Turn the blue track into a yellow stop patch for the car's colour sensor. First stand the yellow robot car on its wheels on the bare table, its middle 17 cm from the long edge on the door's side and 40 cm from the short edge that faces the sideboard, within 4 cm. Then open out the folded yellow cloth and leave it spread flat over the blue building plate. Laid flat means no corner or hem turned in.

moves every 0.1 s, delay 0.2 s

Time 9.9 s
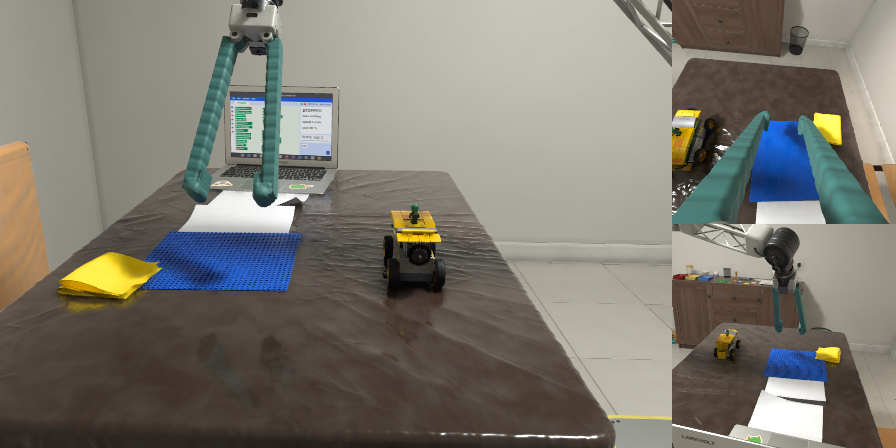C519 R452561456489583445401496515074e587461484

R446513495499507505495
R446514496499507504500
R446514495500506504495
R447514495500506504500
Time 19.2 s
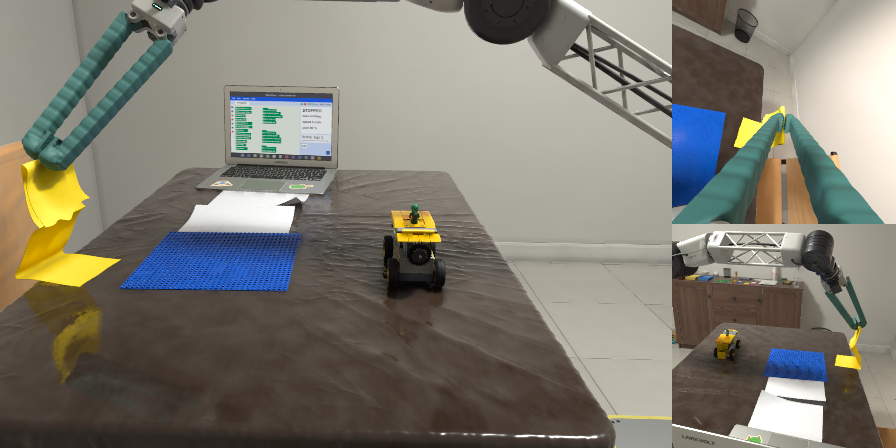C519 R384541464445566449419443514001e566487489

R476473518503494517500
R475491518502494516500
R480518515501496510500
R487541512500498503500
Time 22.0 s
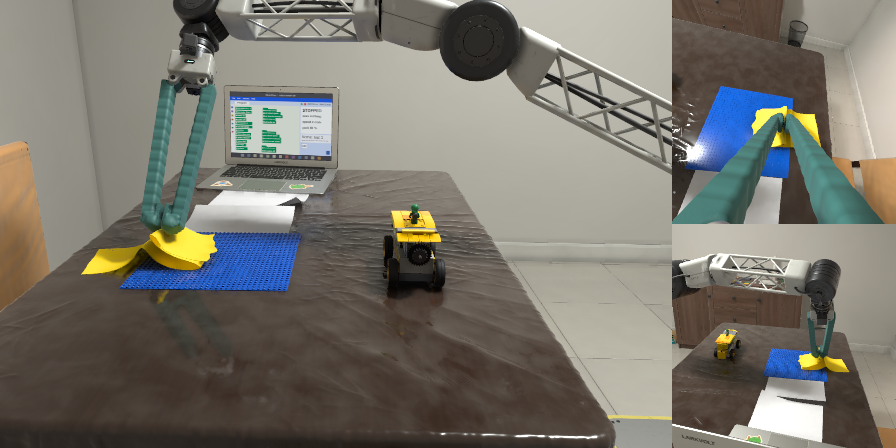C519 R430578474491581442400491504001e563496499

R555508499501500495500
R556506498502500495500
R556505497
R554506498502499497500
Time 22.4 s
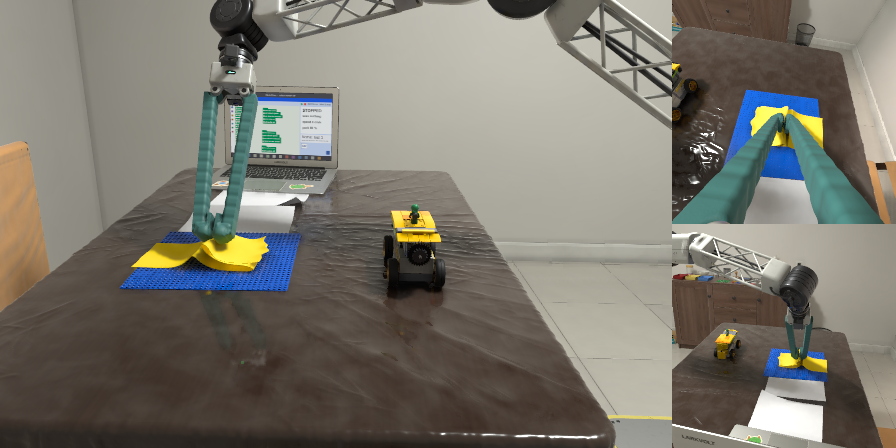C519 R453582473494581441400497505001e579473497

R548505499
R539507499
R524510500
R511512500501499498540
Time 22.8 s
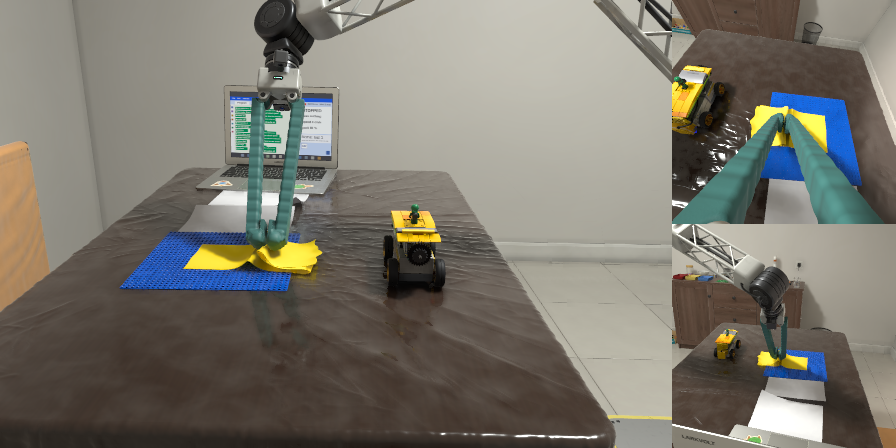C519 R473585472495581442400498506001e594457495

R503509500501499498540
R501506500501499498540
R500506499501499499540
R500506499500499499540
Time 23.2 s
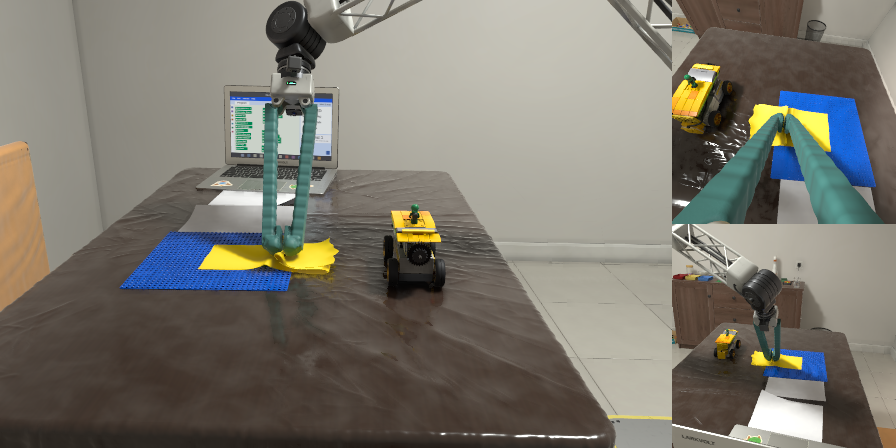C519 R476587472497582443400500505002e594456495

R500506499500500500537
hold
hold
hold
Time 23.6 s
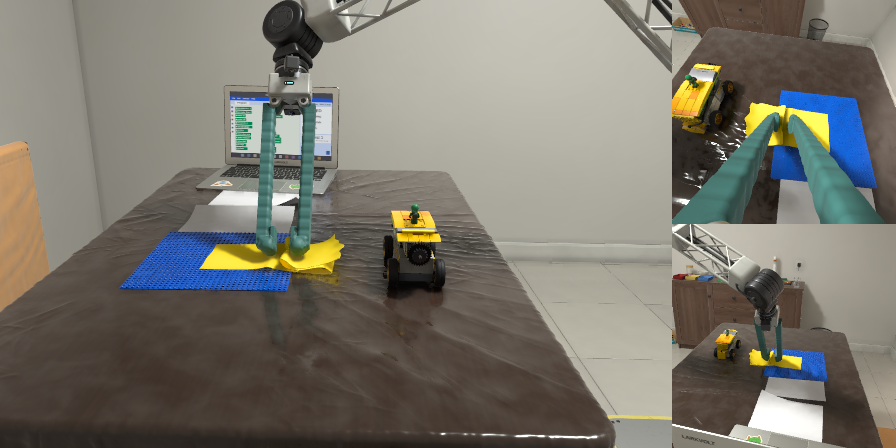C519 R476587472497582443400499504033e594456495

hold
hold
hold
R499500499
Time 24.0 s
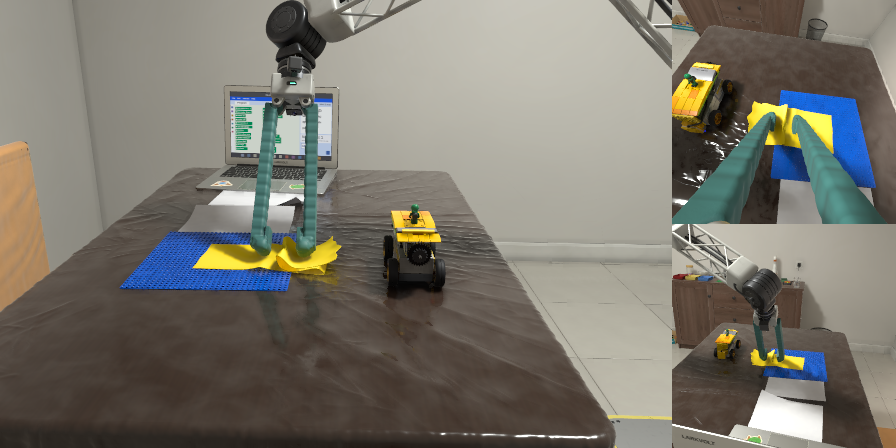C519 R476587472496582443400498504044e595456494

R499495499499500498490
R499495499499500499490
R499497500500500499490
R500499500
hold
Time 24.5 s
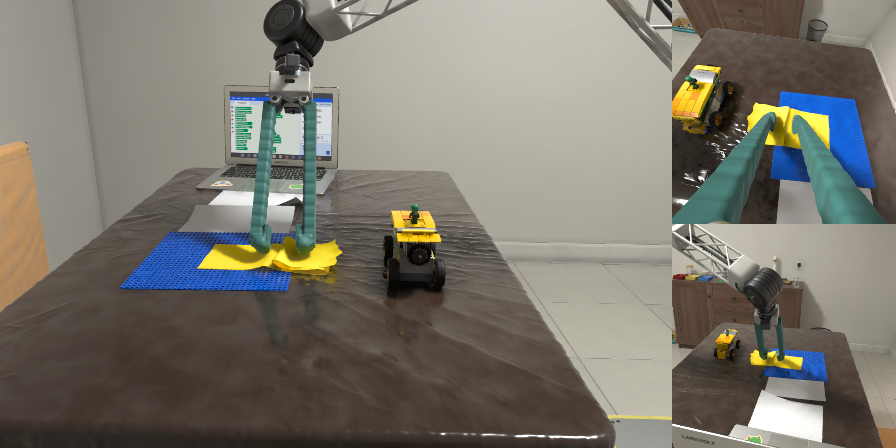C519 R476586472497582443400500504044e594456495

R500500500500500501490
R500500500500500501490
R500499500500500500490
R500500500500500500490
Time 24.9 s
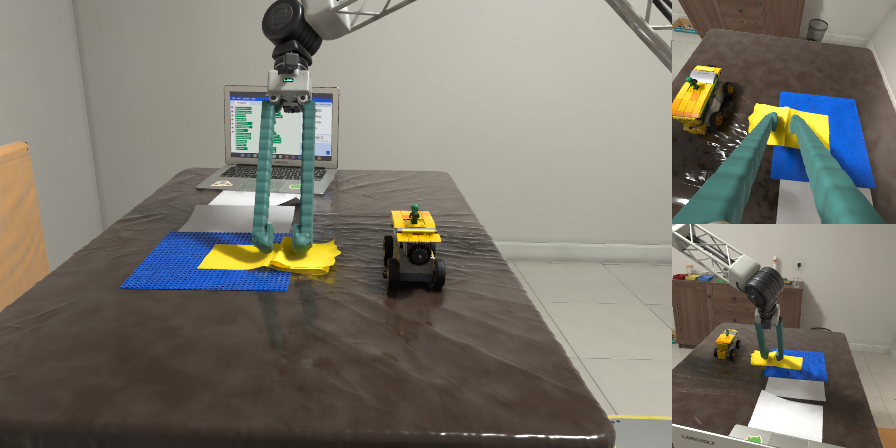C519 R476586472497582443400500504034e594456494

R500500500500500500490
R500500500500500500490
R500500500500500500490
R500500500500500500492
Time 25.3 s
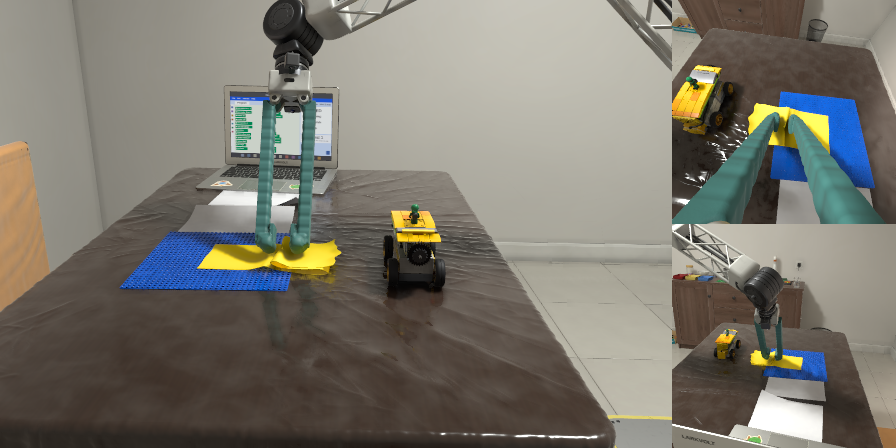C519 R476585472497582443400500504020e594456494

R500500500500500500493
hold
R500500500500500500495
hold
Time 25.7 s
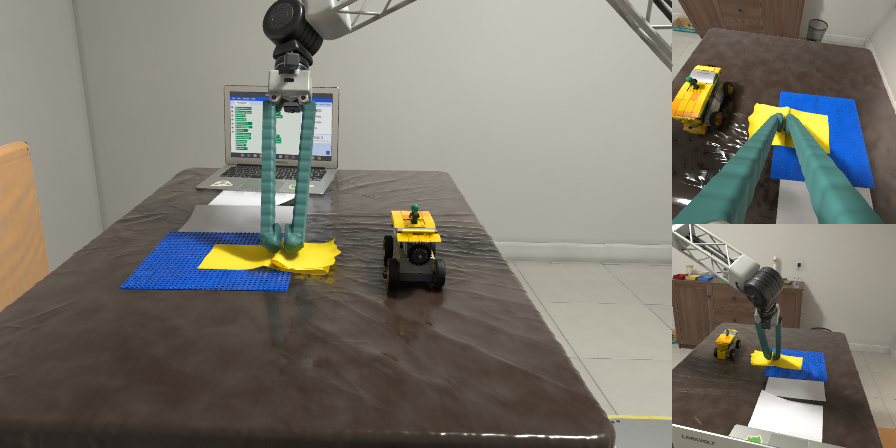C519 R476586472497582443400500504002e594456494

hold
hold
hold
hold
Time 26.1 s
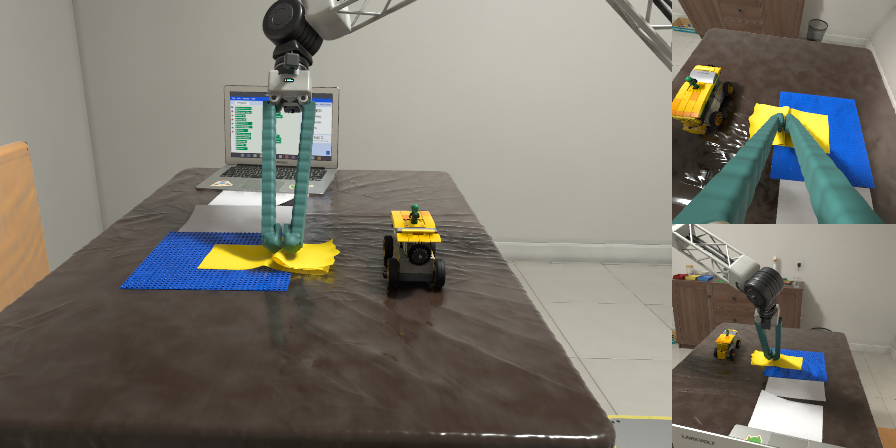C519 R476586472497582443400500504001e594456495

hold
R497488500
R493477500
R490470500
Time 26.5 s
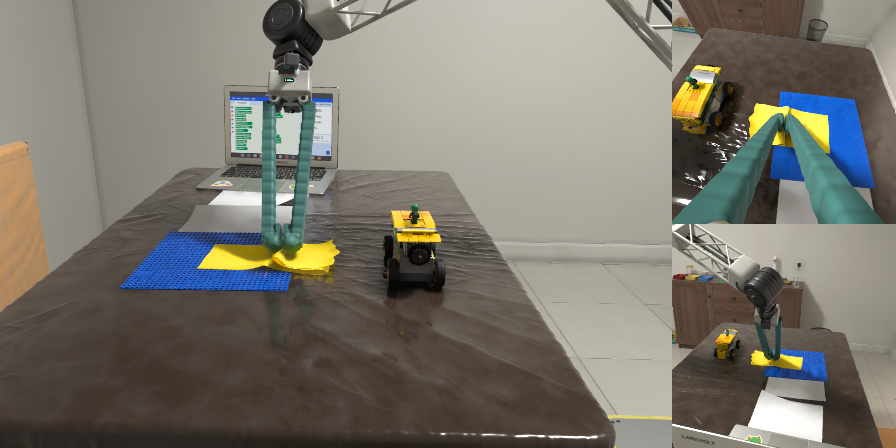C519 R476584472497582443400500504000e594456494

R489471500
R493481500
R498493500
hold
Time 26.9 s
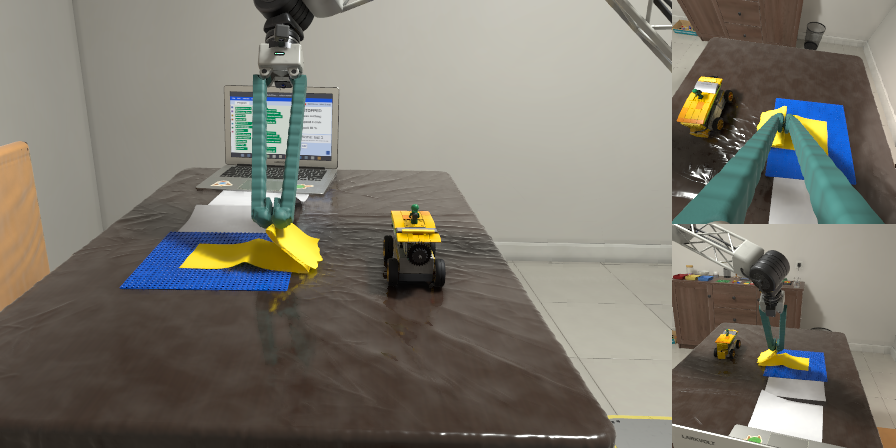C519 R472573472498582443400500504000e594457494

hold
R485497501499500500500
R470494501
R458494501500500501500
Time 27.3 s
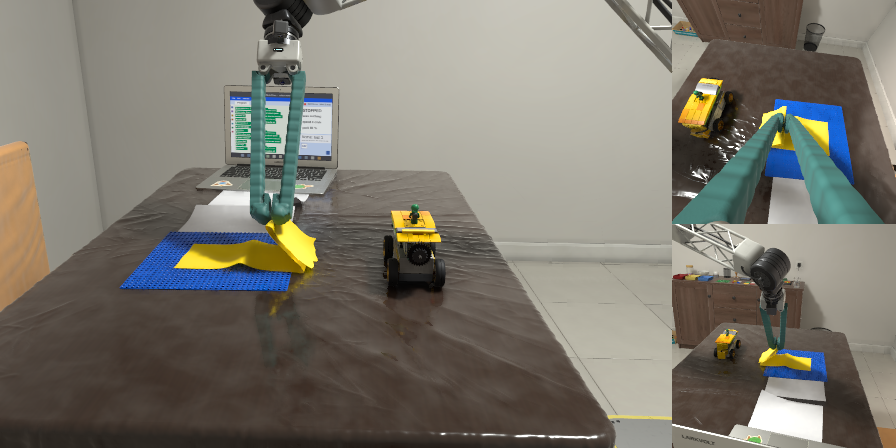C519 R469572473497582443400500504000e592458494

R451491500500500503500
R446492501499500505500
R444493501499501508500
R444493502499501511500
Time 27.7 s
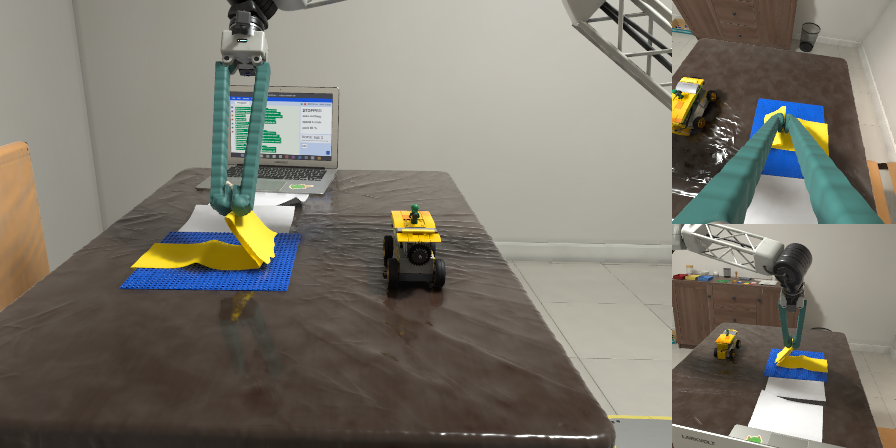C519 R449568473496583444400497504000e577475496

R444493501499501513500
R443495502498501515500
R443494502499501516500
R444494502499501518500
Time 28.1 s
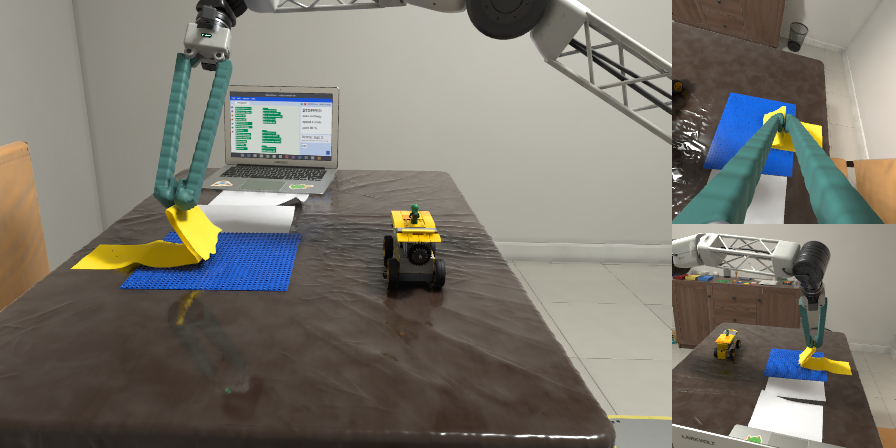C519 R426566474483581444402482503000e567490498

R445494501499501519500
R448490502499501519500
R450489502500501518500
R452489502500502518500
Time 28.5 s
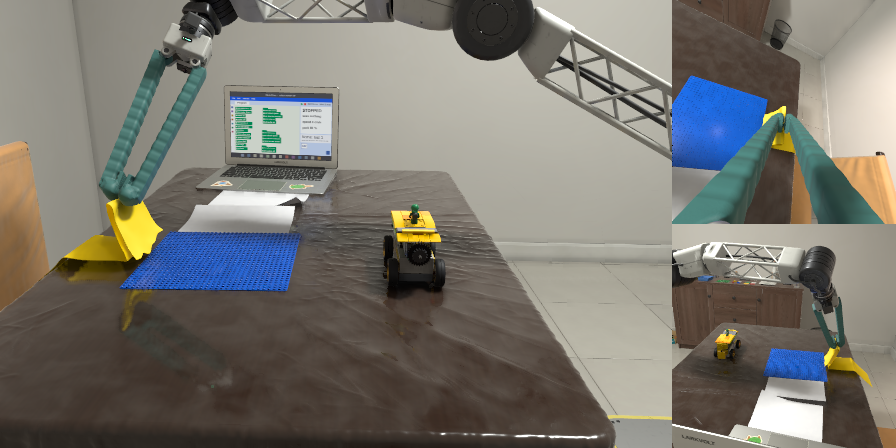C519 R404563475465575444409459503000e564496499

R455490502500502517500
R460493502500501515500
R465500502500501513500
R474513501
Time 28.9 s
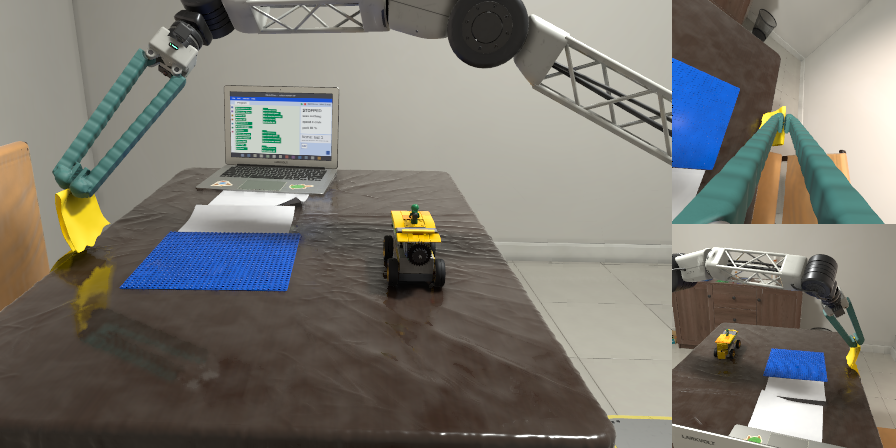C519 R385560476450566444419441502000e562500499

R483526500
R490536500500501499500
R498536500500501498500
R504533500500501496500
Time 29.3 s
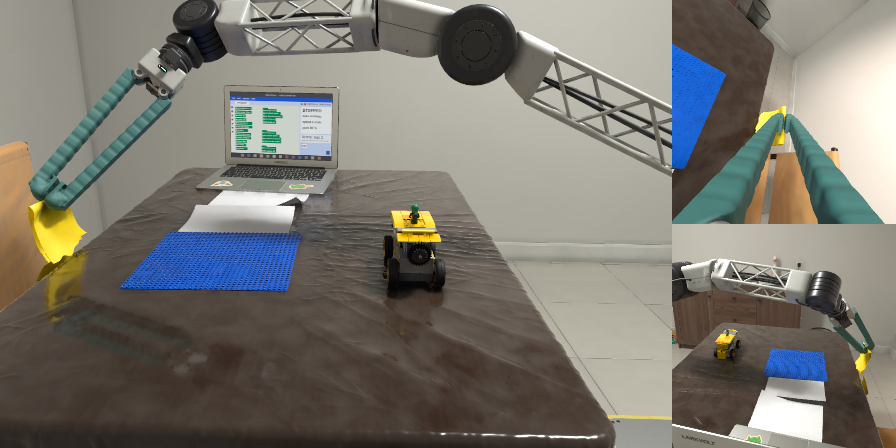C519 R377569476446563445423437503000e558507500

R510524500500500495500
R521515499500500492500
R532508499500500489500
R540501499500500487500
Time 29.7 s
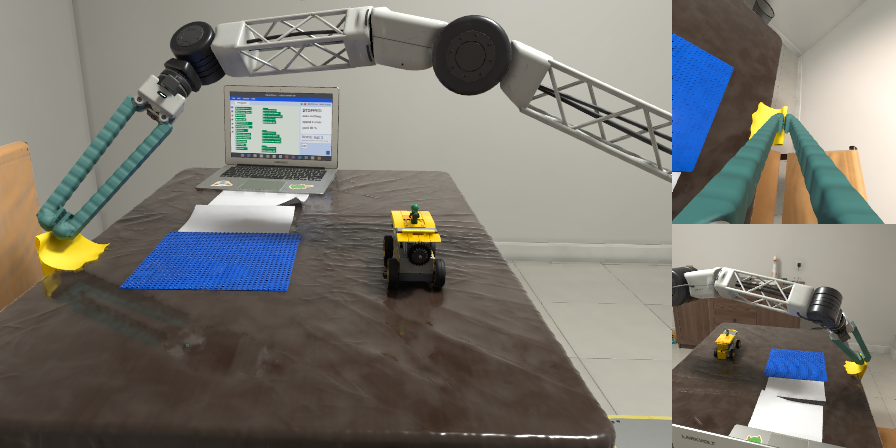C519 R382581476451567444418443504000e558508500

R543503499500499485500
R545501498500499484500
R546500498500499483500
R546498498500499483500
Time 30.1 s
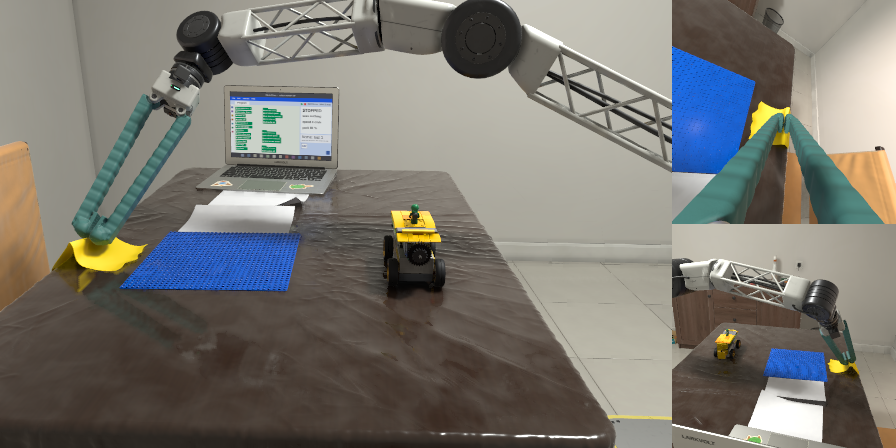C519 R399582476464574444409459505000e561501499

R546497499500499483500
R546489499500499484500
R545482499500499486500
R545475498500498489500
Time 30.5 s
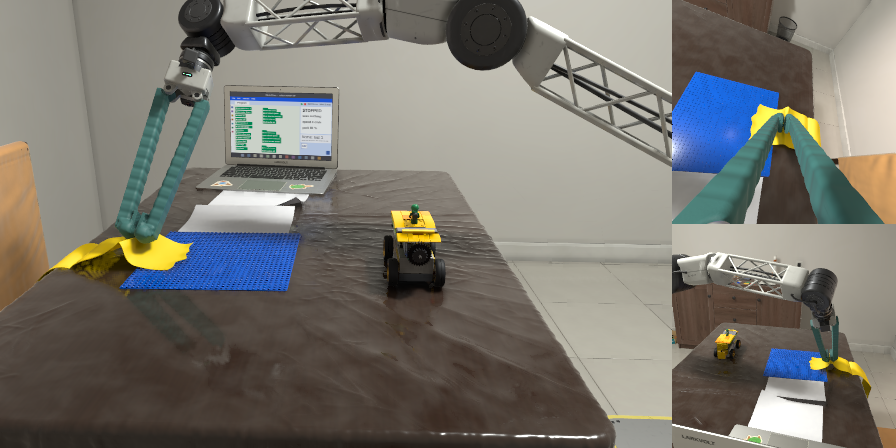C519 R419580475481580443402480506000e563498499

R544471498500498491500
R543470499500499492500
R543472499500499493500
R542477499500499494500
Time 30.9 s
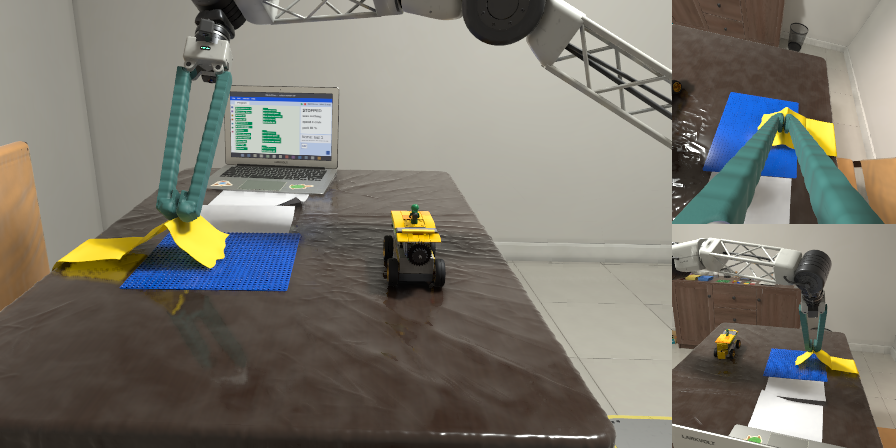C519 R437568474491582443400493505000e570485498

R541484499500499495500
R537491499500499496500
R530496499
R517500499
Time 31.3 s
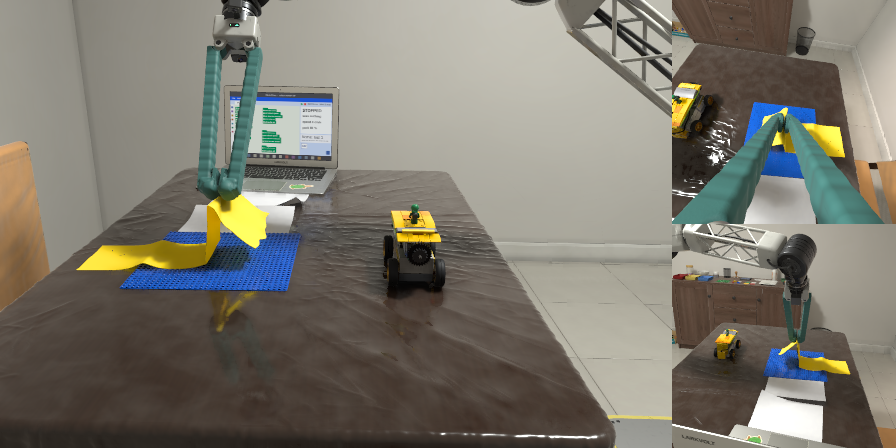C519 R454561473495581442400498505000e582469496

R505500499501499498500
hold
R500500500
hold
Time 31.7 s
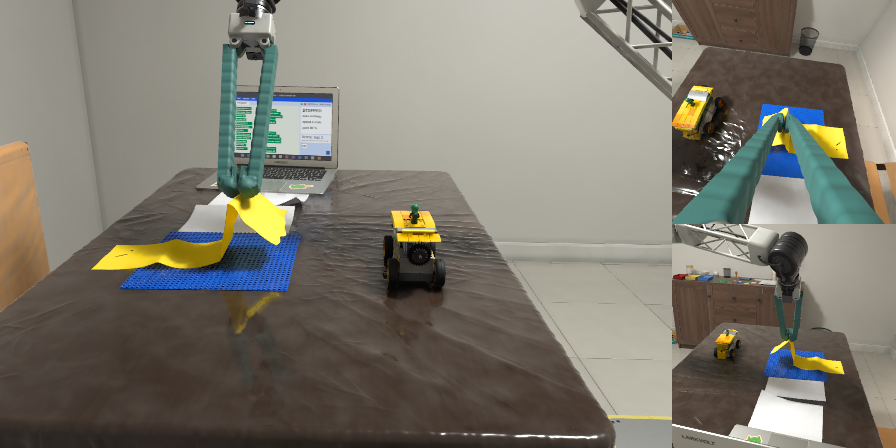C519 R459561473497582443400500504000e584467495

R500500500
hold
R503502500
R511507500
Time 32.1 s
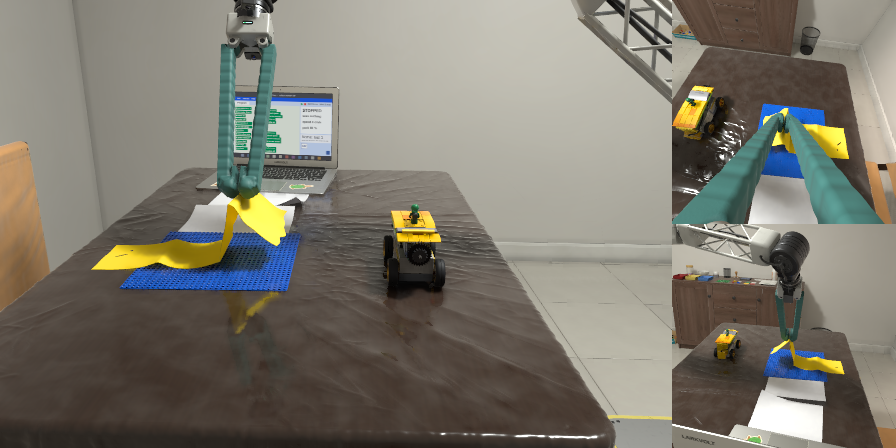C519 R459561473498582443400500504000e584467495

R518512500
R523517499
R524522499
R522525499
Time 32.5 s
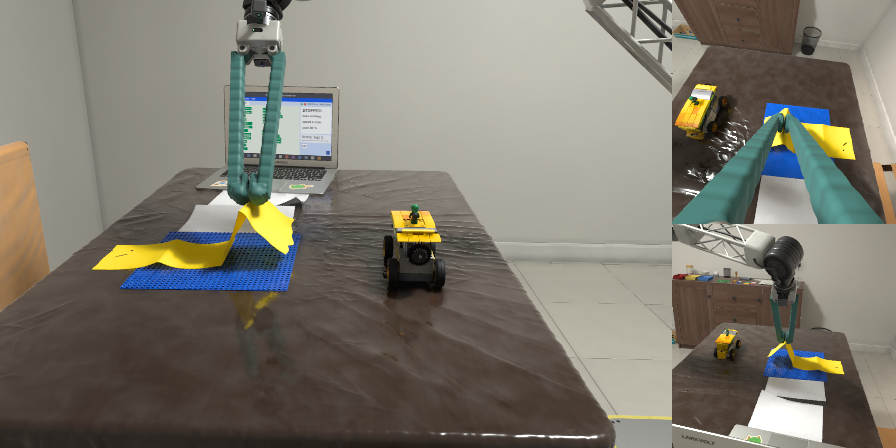C519 R465566473497582442400500504000e589461495

R518527500
R514526500
R510525500
R506523500
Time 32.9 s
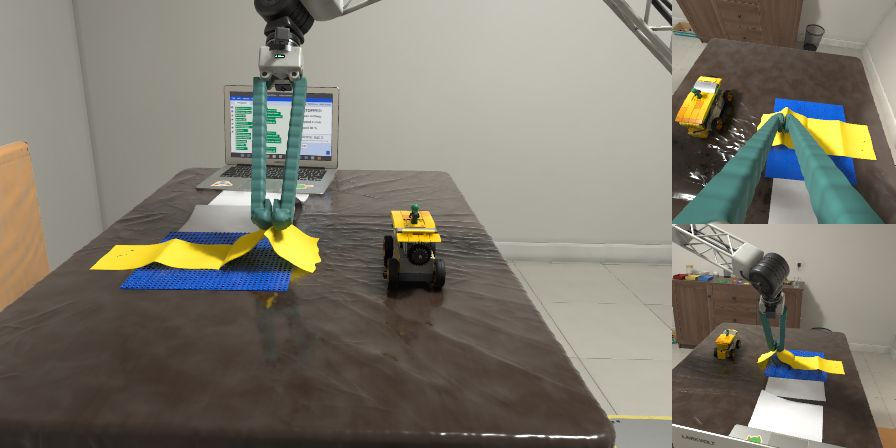C519 R473578472497581442400500505000e594457495

R503520500
R501516500
R501511500501500500540
R501504500500500500540
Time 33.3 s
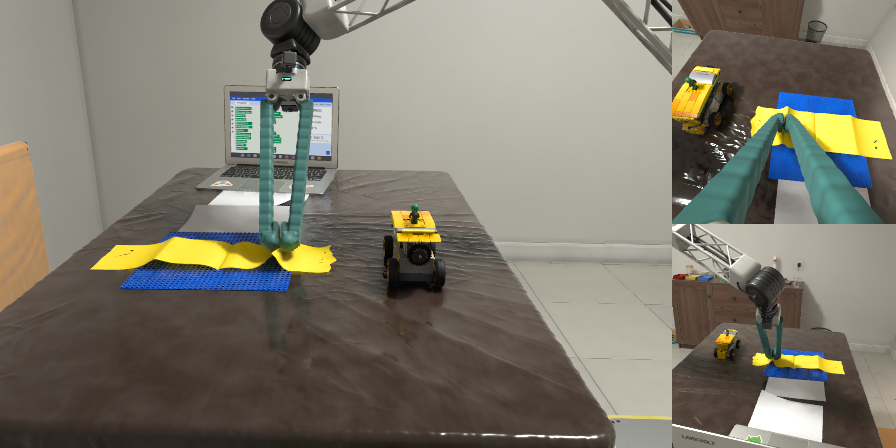C519 R475587472498582442400500504000e593458495

R500504500500500500540
R500503500500500500540
R500503499500500500540
R500504499500500500535
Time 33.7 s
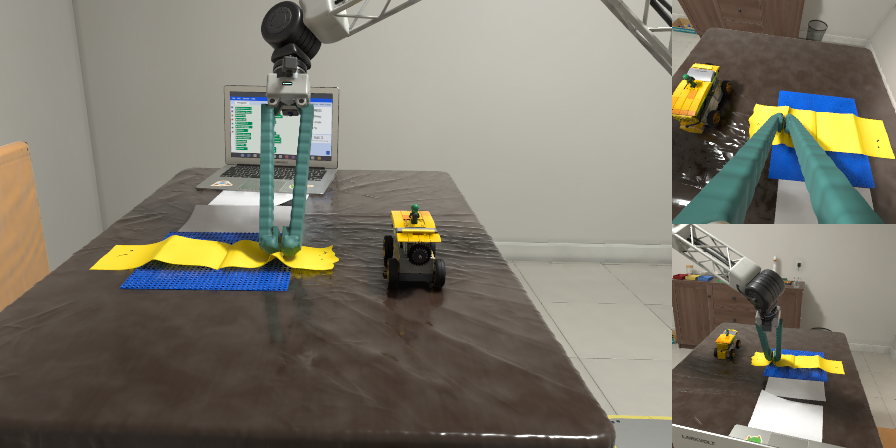C519 R475587472497582442400500504009e593457495

R500504500
hold
hold
hold
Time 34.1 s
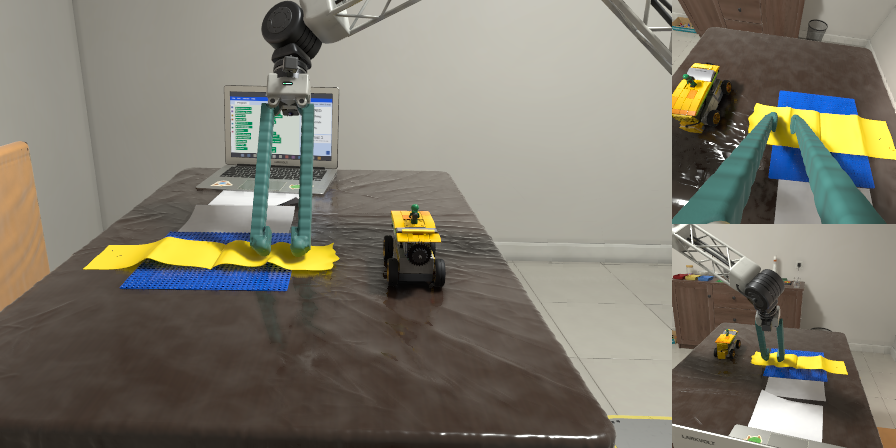C519 R475587472497582443400499504044e593457495

hold
hold
hold
R500492499
R500480499
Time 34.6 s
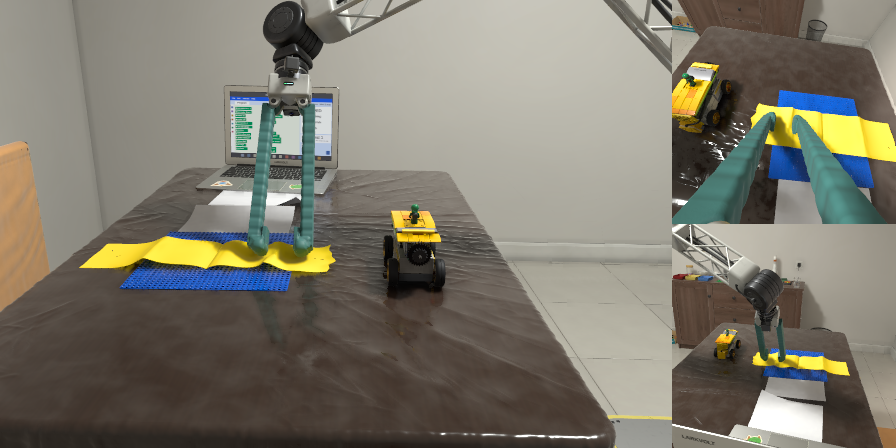C519 R475587472496582443400499504044e594457495

R500471500
R500471500
R500482500
R500493500
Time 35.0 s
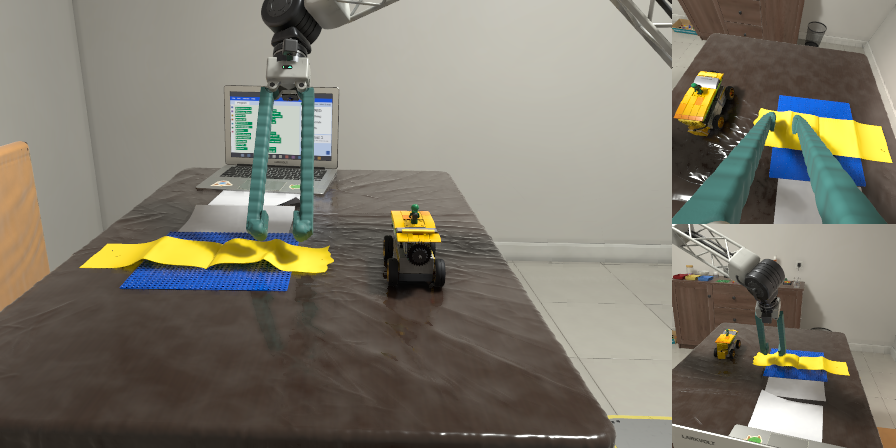C519 R475577472497582443400499504044e596455494

hold
hold
R500500500502497502500
R499501500505493504500
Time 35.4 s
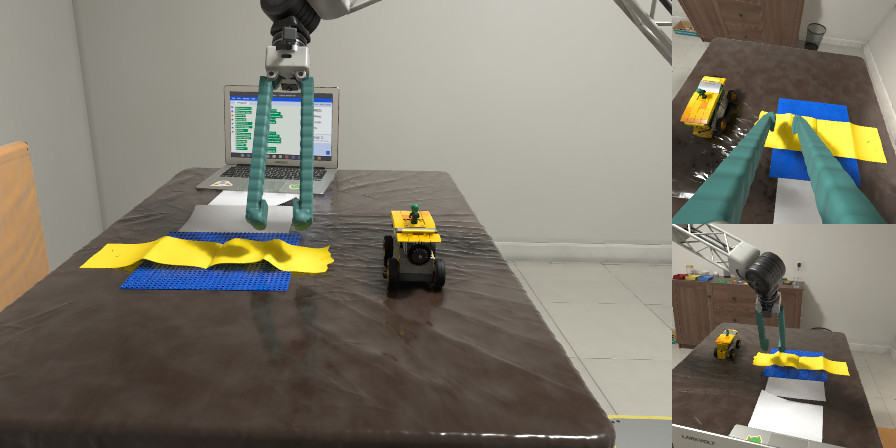C519 R475575472497582443400500504044e596455494

R498501500508489506500
R498502500509487508500
R498501500510486509500
R498501501510486509500
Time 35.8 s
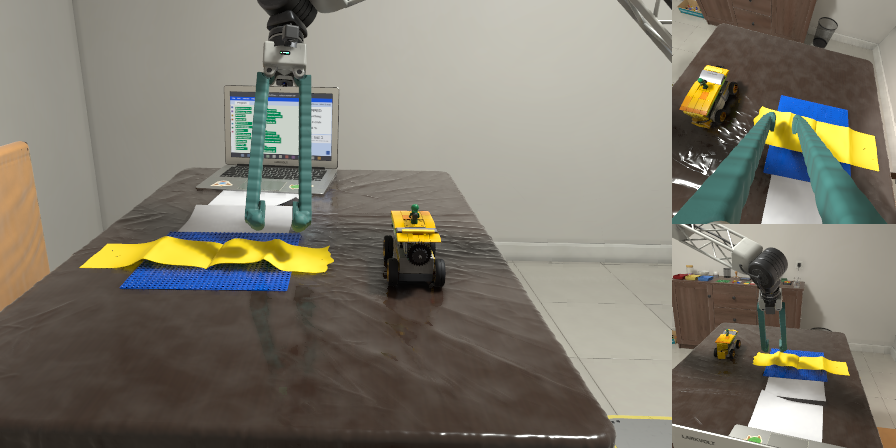C519 R474576472498587450401492489044e596453490

R498502500510486508500
R497501501510486509500
R497501501510486509500
R498501500510486509500
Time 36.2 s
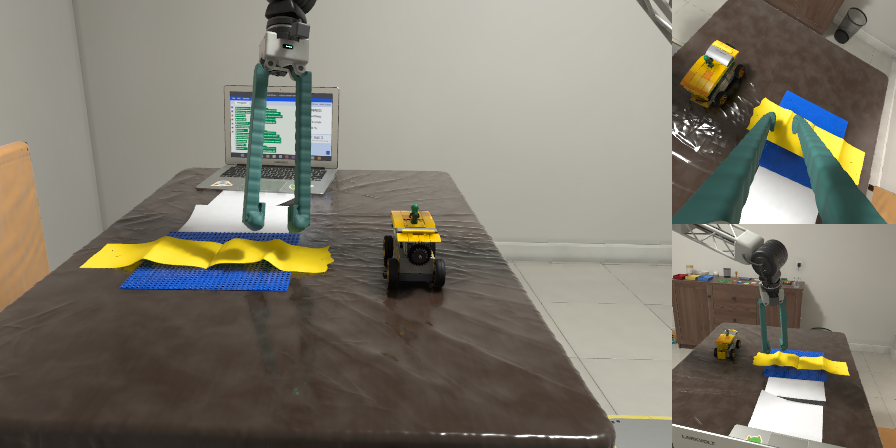C519 R473576473496593462407482467044e599449483

R498502500510487509500
R498500501511487509500
R497501500511486509500
R497501500510486509500
